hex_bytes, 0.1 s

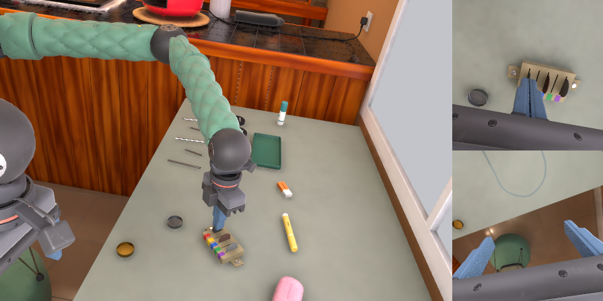R -205 408 292, 0 100 0, -25 0 -97, 110. L 56 603 642, 0 100 0, 54 0 -84, 0. Camera 1431, 6 53 85, 99 -12 0

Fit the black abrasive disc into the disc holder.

8008008008008008000007FF80279A800800800FF6
